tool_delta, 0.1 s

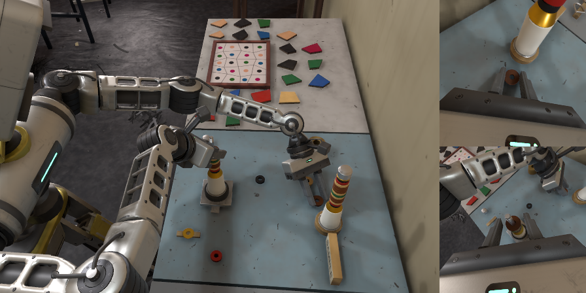R -52 660 596, 45 71 55, 77 1 -63, 45. L 214 830 563, 31 71 -63, -90 0 -44, 29. Base. Camera 848, -4 74 67, 100 5 0

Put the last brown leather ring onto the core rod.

R496500492500500500500 L508506480500500500471 B500500500
